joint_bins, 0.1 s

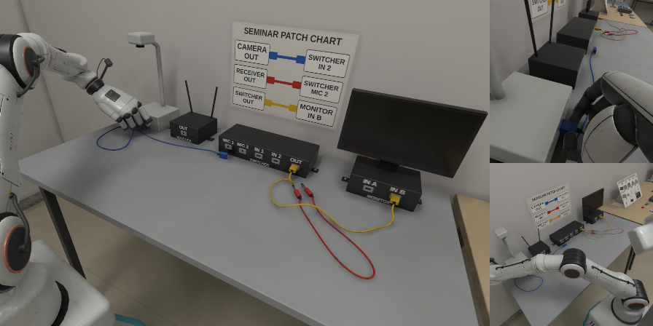R joints -48 44 65 -75 104 120, 655 378 18, 44 3 -90, 7 -100 0, 4, tips 23 49 154, 26 85 157, 9 64 89, -14 61 79, -32 60 72. Torso joints 271. Base. Camera 41 -486 467, 73 45 -51, 56 -83 6

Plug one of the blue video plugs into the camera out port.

128 128 129 128 128 128 0 128 128 128 128 129 129 128 128 128 128 128 128 128 128 128 128 128 128 128
